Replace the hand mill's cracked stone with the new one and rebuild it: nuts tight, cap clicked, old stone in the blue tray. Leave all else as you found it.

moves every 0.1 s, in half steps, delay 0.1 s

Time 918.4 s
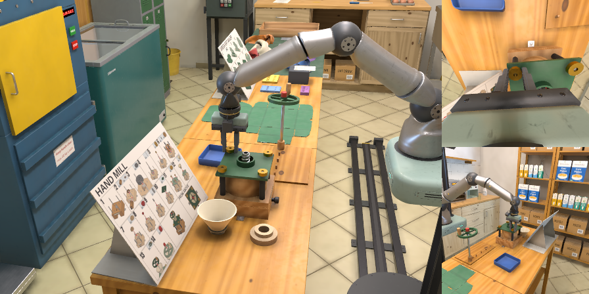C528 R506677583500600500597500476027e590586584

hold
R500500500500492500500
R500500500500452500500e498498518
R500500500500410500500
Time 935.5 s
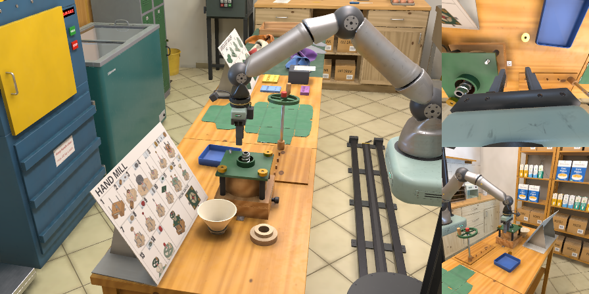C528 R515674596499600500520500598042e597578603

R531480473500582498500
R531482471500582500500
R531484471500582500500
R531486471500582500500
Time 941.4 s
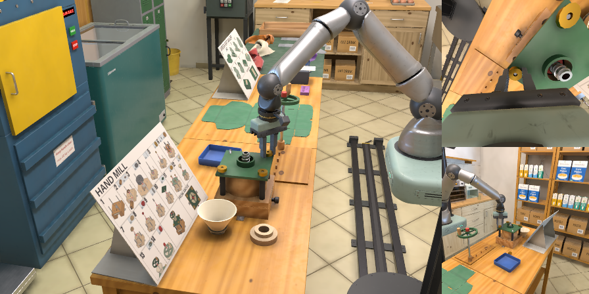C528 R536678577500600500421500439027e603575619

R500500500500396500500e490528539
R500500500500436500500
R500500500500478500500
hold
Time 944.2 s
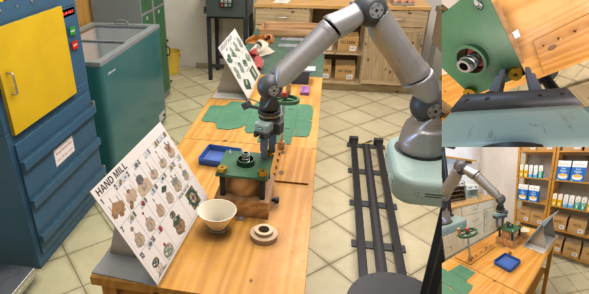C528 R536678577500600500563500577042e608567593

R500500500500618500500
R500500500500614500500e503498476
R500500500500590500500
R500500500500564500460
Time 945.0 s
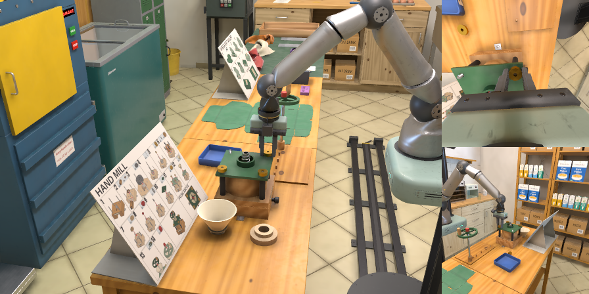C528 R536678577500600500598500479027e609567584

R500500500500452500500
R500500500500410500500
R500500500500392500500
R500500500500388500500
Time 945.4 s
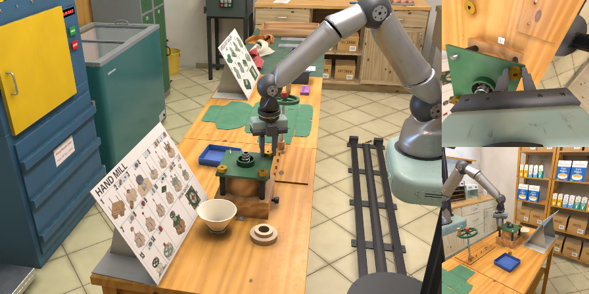C528 R536678577500600500597500526027e609567587

R500500500500388500500
R500500500500388500500
R500500500500388500500
R500500500500388500500
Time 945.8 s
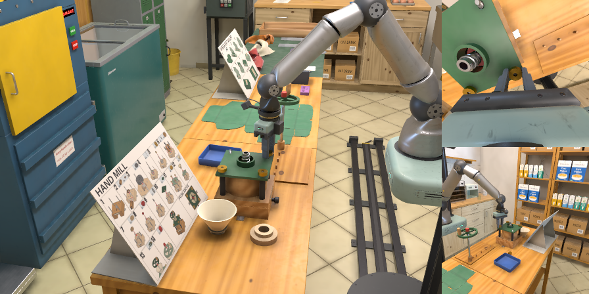C528 R536678577500600500544500590027e608567593

R500500500500388500500
R500500500500388500500e494508540
R500500500500388500500
R500500500500390500500
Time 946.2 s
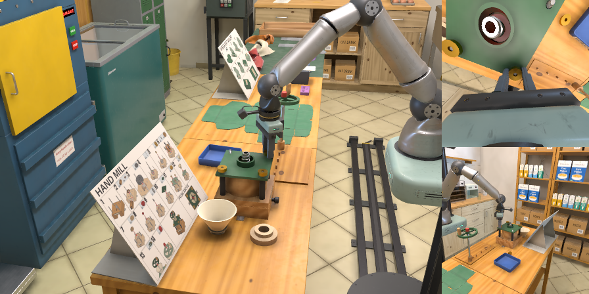C528 R536678577500600500461500592027e607568601

R500500500500388500500
R500500500500388500500
R500500498500388500500
R500500498500388500500
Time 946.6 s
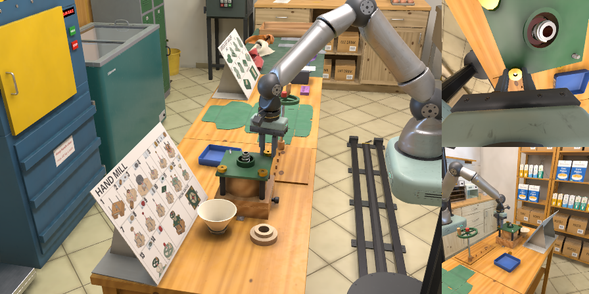C528 R536677577500600500405500531027e606570608

R500500498500388500500
R500500500500390500500e490522541
R500500500500388500500
R500500500500388500500
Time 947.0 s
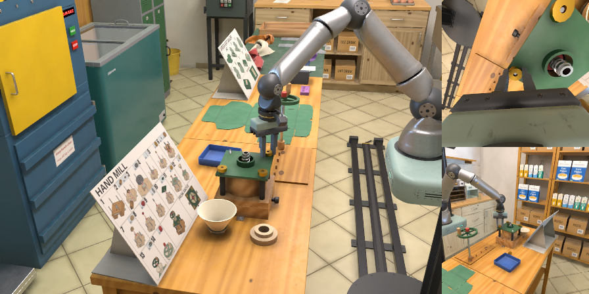C528 R536677577500600500415500448027e604574617

R500500498500390500500
R500500498500398500500
R500500500500436500500
R500500500500478500500
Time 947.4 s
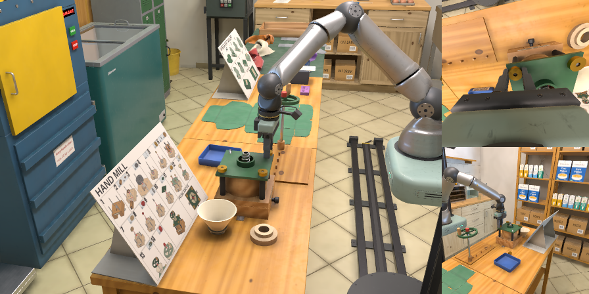C528 R536677577500600500476500403027e602579624

hold
hold
R500500500500500500515
hold
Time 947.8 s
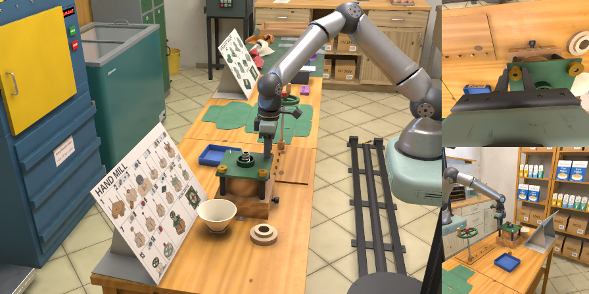C528 R536677577500600500480500402029e602580625

hold
hold
R500500500500526500500
R500500500500574500500
R500500498500606498500e508478467
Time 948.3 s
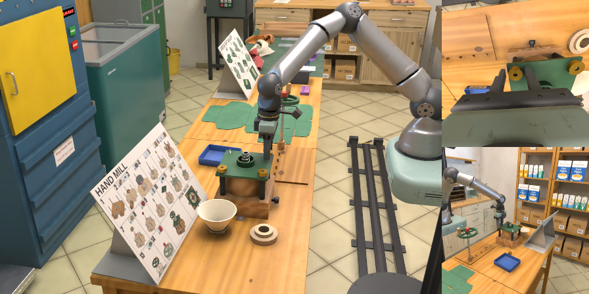C528 R536677577500600500472500404042e602579625

R500500498500616498500
R500500500500618500500
R500498500500618500500
R502498500500618500500
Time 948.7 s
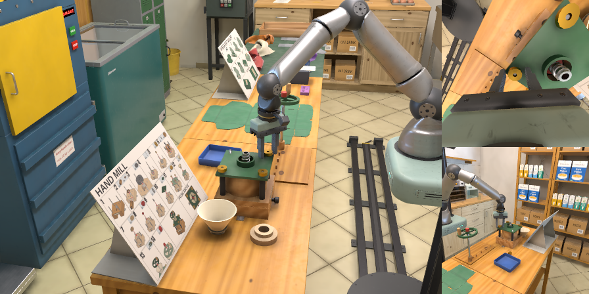C528 R536678576500600500409500458042e604574616

R500500500502616500500
R500500500502616500500e506488466
R498500500500616500500
R500500502500616500500
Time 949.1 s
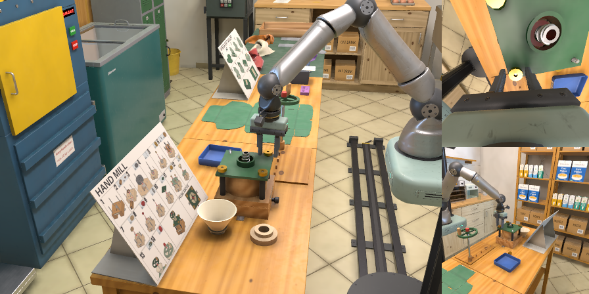C528 R536677576500600500411500545042e606570608

R502500500500618500500
R500500500500618500500
R500500500500616500500
R500500500500616500500
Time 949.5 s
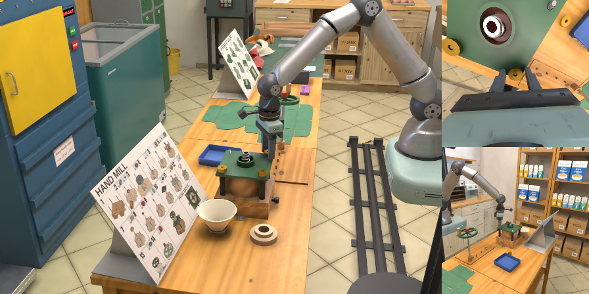C528 R536677577500600500479500598042e607568600

R500500500500618500500
R500500500500618500500
R500500500500616500500
R500500500500616500500
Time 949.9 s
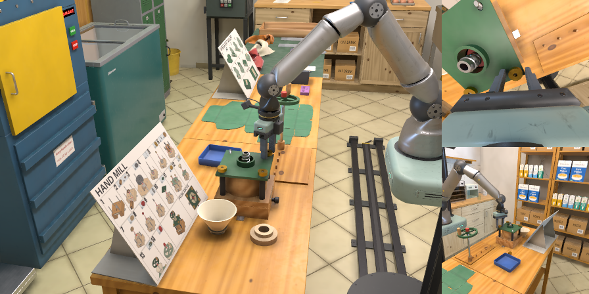C528 R536677577500600500564500577042e608567592

R500500500500616500500
R500500500500604500500e504498478
R500500500500580500500
R500500500500550500460
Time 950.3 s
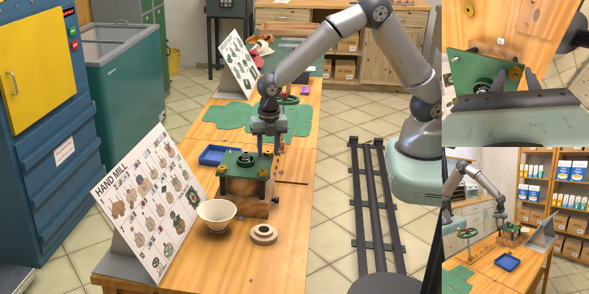C528 R536677576500600500600500502042e609567586

R500500498500520500460
R500500500500504500472
hold
R500500500500474500500
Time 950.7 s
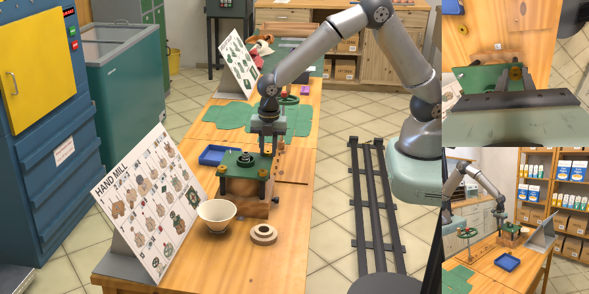C528 R536677577500600500598500480027e609567584

R500500500500428500500
R500500500500398500500
R500500500500390500500
R500500500500388500500
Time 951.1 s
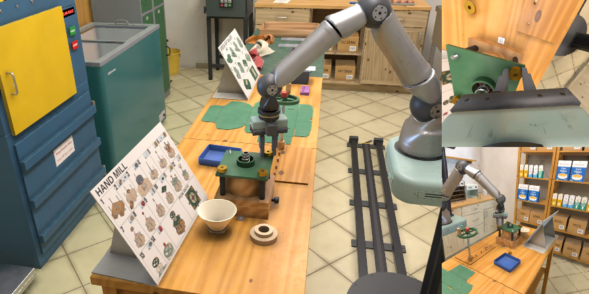C528 R536677577500600500597500526027e609567588

R500500500500388500500
R500500500500388500500
R500500500500388500500
R500500500500388500500e496506538
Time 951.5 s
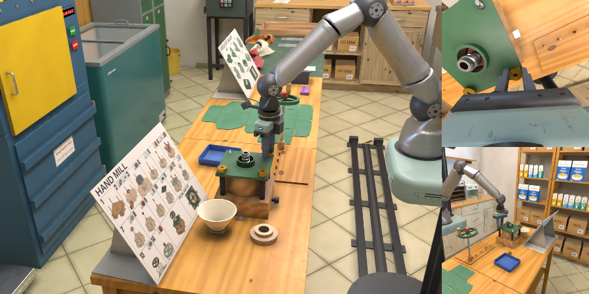C528 R536677577500600500544500590027e608567594

R500500500500388500500
R500500500500388500500
R500500500500390500500
R500500500500390500500
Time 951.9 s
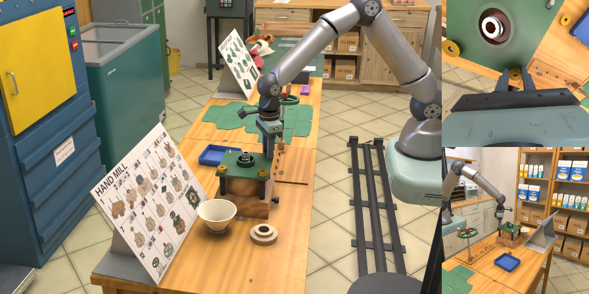C528 R536677577500600500460500592027e607568602

R500500500498388500500
R500500500498388500500
R500500500500388500500
R500500500500388500500e490518541
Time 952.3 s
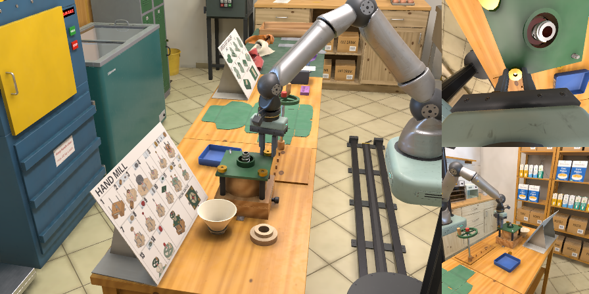C528 R536677577500600500405500530027e606571609

R500500500500388500500
R500500500500390500500
R500500500500390500500
R500500500500388500500
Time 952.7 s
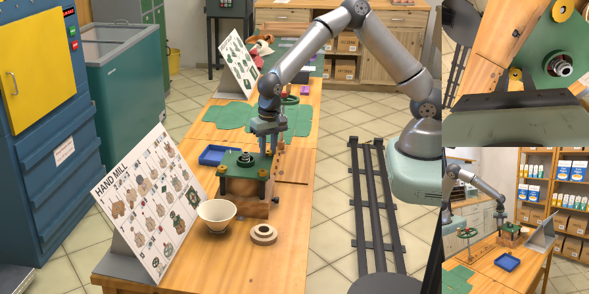C528 R536677577500600500415500448027e604575618

R500500500500388500500
R500500500500414500500
R500500500500460500500
R500500500500490500500
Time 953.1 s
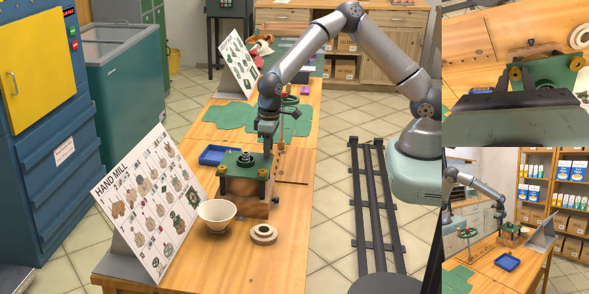C528 R536677577500600500476500403027e602579625

hold
hold
R500500500500500500515
hold
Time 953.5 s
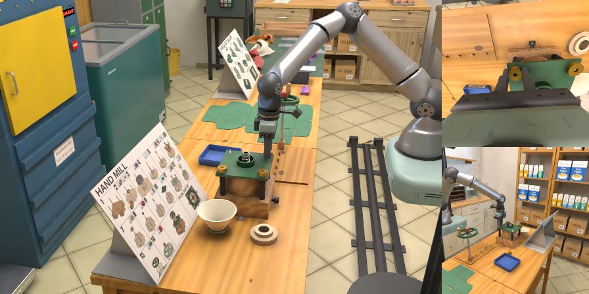C528 R536677577500600500480500402027e602580625

hold
hold
R500500500500528500500
R500500500500576500500e504486480
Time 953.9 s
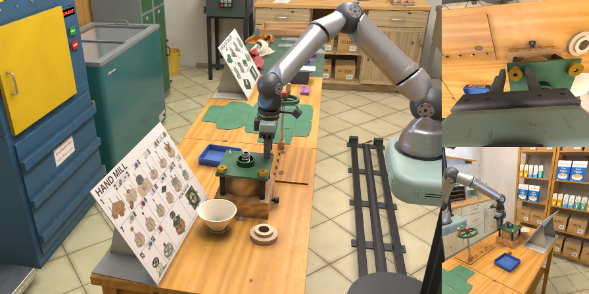C528 R536677577500600500477500403042e602580625

R500500498500606500500
R500500500500616500500
R500498500500618500500
R500500500500616500500
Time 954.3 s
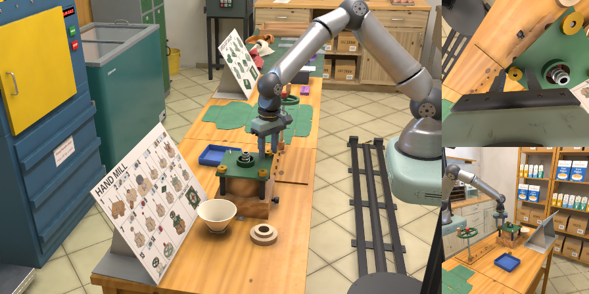C528 R536677577500600500414500448042e604575619

R500500500500616500500
R500500500500618500500
R500500500500618500500
R500500500500616500500
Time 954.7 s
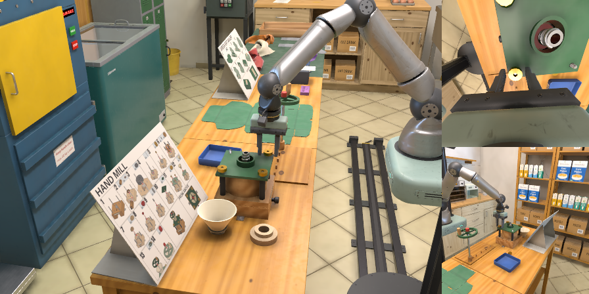C528 R536677577500600500406500535042e606571610

R500498500500616498500
R500500500500616500500e505494470
R500500500500616500500
R502500500500618500500
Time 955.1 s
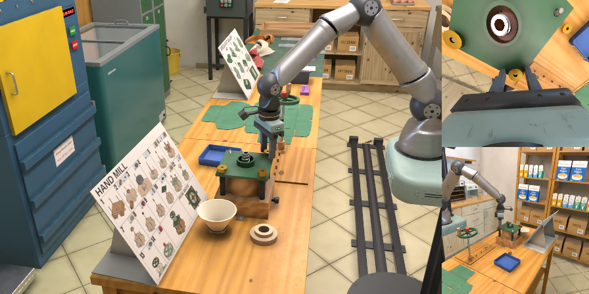C528 R536677577500600500468500595042e607568602

R500500500500616500500
R500500500500616500500
R500500500500618500500
R500500498500618500500
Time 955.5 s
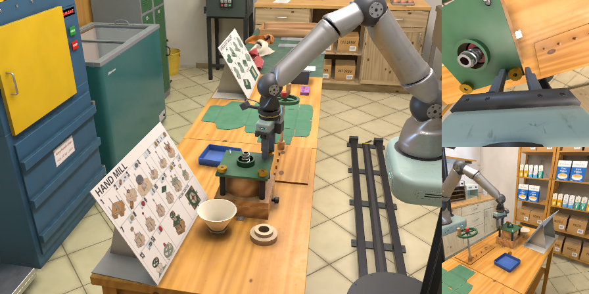C528 R536677577500600500555500584042e608567594

R500500500500616500500
R500500500500616500500
R500500500500604500500
R498500500500580500500
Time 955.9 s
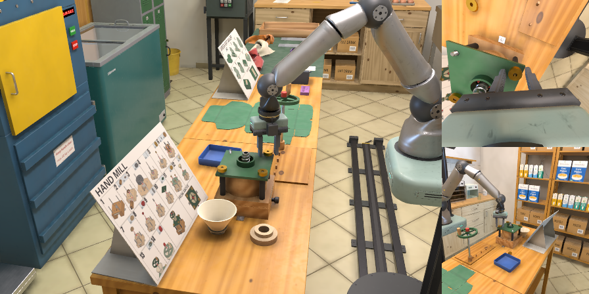C528 R536677576500600500599500511042e609567587

R500500502500550500460
R500500500500520500460
R500500500500504500460
hold
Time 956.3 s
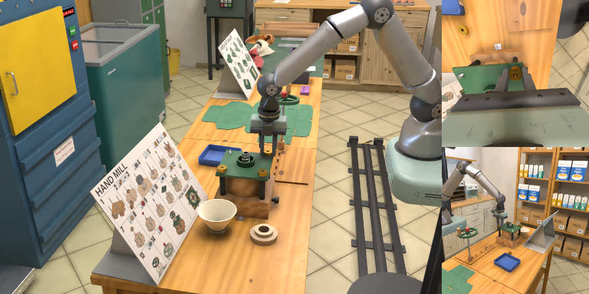C528 R536677577500600500598500479027e610567584

R500500500500474500500
R500500500500428500500e497498526
R500500500500398500500
R500500500500390500500
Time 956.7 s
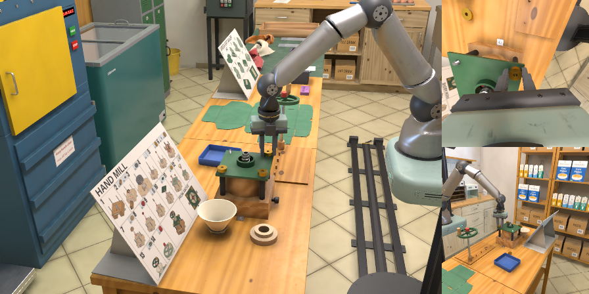C528 R536677577500600500599500515027e609566586

R500500500500388500500
R500500500500388500500
R500500500500388500500
R500500500500388500500
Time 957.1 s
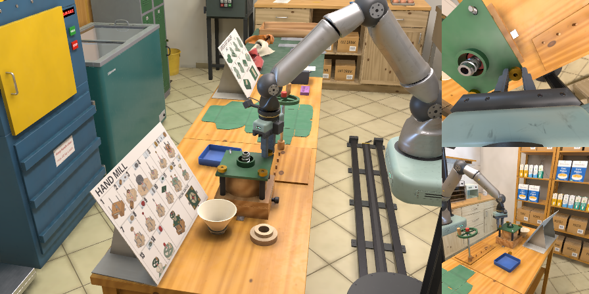C528 R536677577500600500553500585027e608567593

R500500500500388500500
R500500500500388500500
R500500500500388500500e494508540
R500500500500390500500
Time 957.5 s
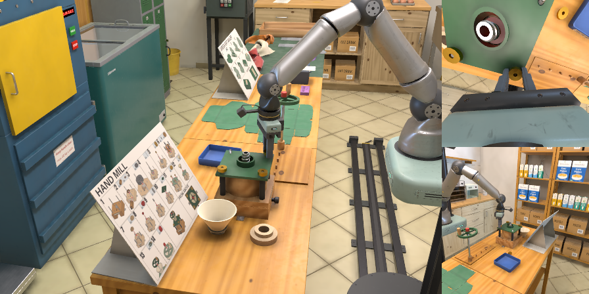C528 R536677577500600500471500596027e607568599

R500500500500390500500
R500500500500388500500
R500500500500388500500
R500500500500388500500
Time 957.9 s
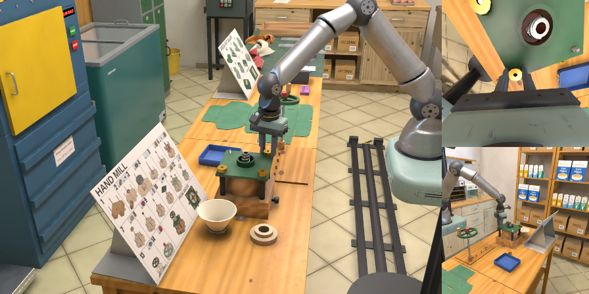C528 R536677577500600500409500541027e606570607

R500500500500388500500
R500500500500388500500
R500500500500388500500
R500500500500388500500e489526543
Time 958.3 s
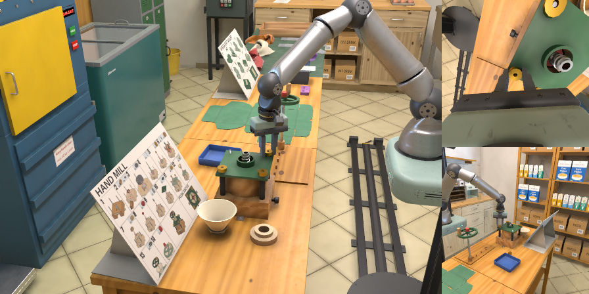C528 R536677577500600500410500457027e605573615

R500500500500390500500
R500500500500390500500
R500500500500414500500
R500500500500458500500
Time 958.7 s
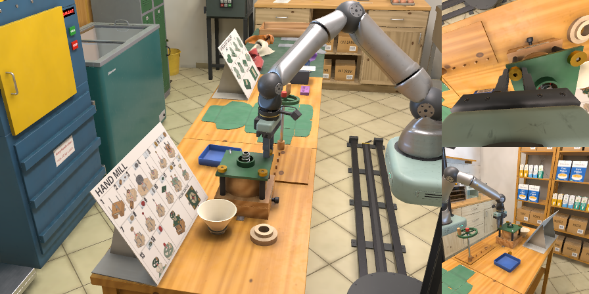C528 R536677577500600500470500405027e603579624

hold
hold
R500500500500500500515
hold
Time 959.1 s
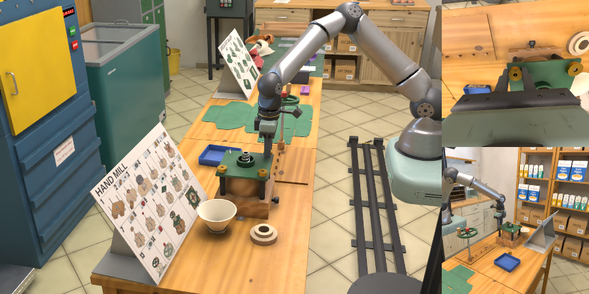C528 R536677577500600500480500402029e602580626

hold
hold
R500500500500510500500
R500500500500550500500
R500500500500594500500
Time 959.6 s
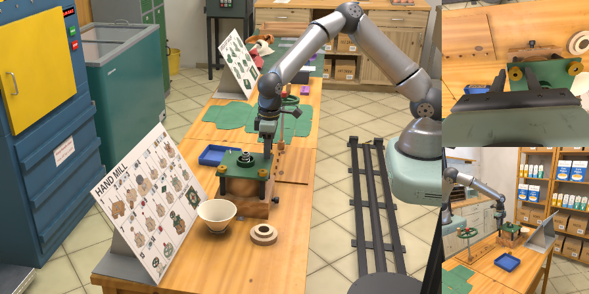C528 R536677577500600500477500403042e602580625

R500500498500614498500
R500498500500616500500
R500498500500616500500
R500500500500618500500e506484466
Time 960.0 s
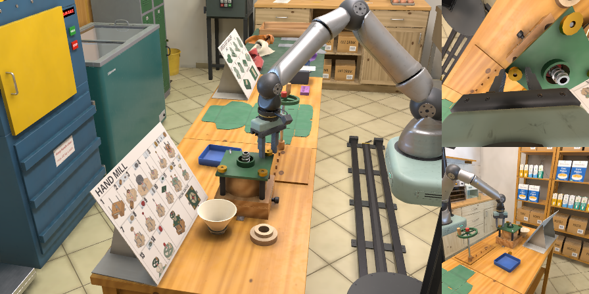C528 R536677577500600500415500448042e604574617

R498500500500618500500
R500500500500618500500
R502500500500616500500
R500500500500616500500
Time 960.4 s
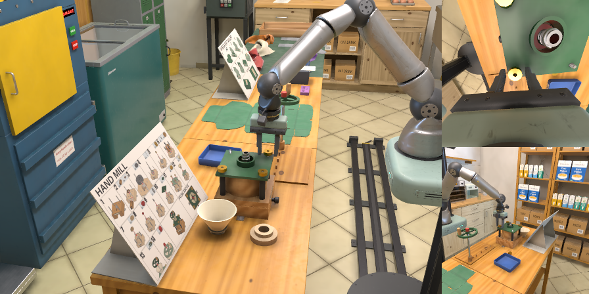C528 R536677576500600500406500535042e606570609

R500500500500616498500
R500500500500616500500
R500500500500618500500
R500500500500618500500
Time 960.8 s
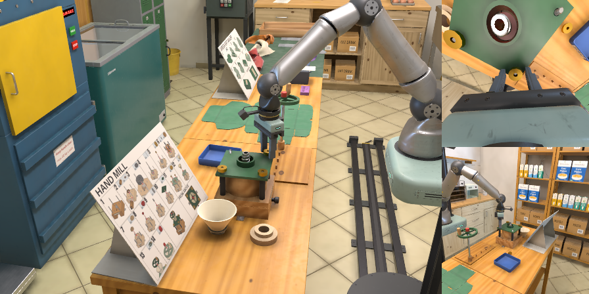C528 R536677577500600500468500595042e607568601

R500500500500616500500
R500500500500616500500
R500500500500618500500e503498474
R500500500500616500500
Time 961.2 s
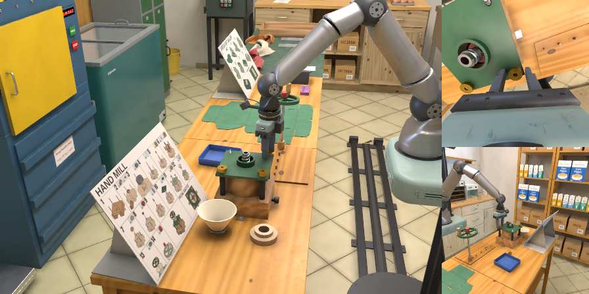C528 R536677577500600500555500584042e609567593

R500500500500616500500
R500500500500614500500
R500500500500592500500
R500498500500564500460
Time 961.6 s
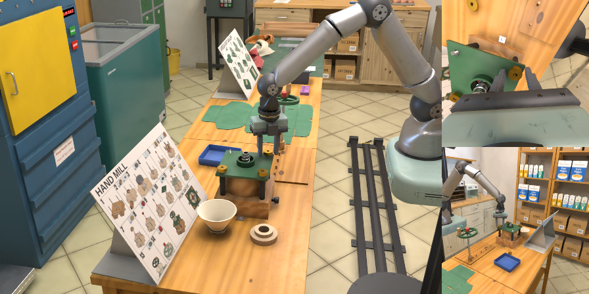C528 R536677576500600500599500510042e609566587

R500500500500534500460
R500500500500512500472
hold
R500500500500492500500
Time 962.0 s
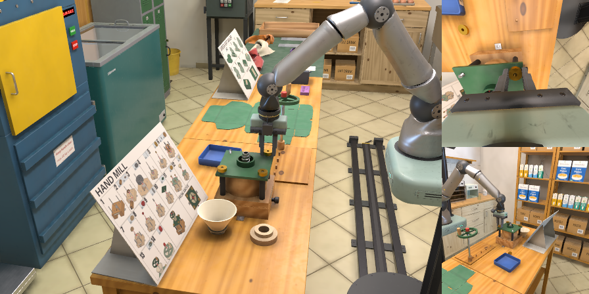C528 R536677577500600500598500479027e610566584

R500500500500452500500
R500500500500408500500
R500500500500390500500
R500500500500390500500
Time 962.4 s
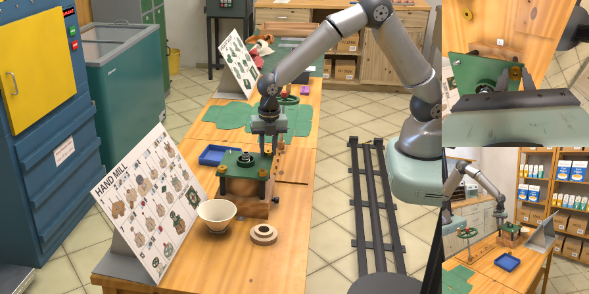C528 R536677577500600500599500515027e609566587

R500500500500390500500
R500500500500388500500
R500500500500388500500e494504538
R500500500500388500500
